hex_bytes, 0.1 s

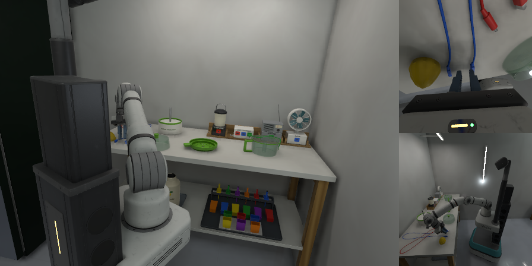R -403 420 1203, 13 87 -48, 98 -18 -8, 17. Base. Camera 452, 2 30 95, 100 -6 0

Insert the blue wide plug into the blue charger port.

80C7FE817800800800D7D800800800
